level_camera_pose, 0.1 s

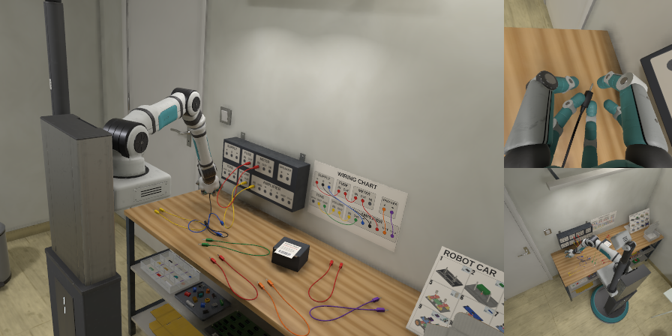R -144 840 1931, 2 71 70, 94 23 -26, 42, tips 0 -37 147, 35 -11 147, 21 29 147, -2 13 146, -8 -9 146. Base. Camera 1688, 3 34 94, 100 -9 0
R464710733502571570594523474042t500500500i500500500m500500500r500500500l500500500 B500500500

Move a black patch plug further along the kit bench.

R463706731502572569594523473026r498489496l504511496
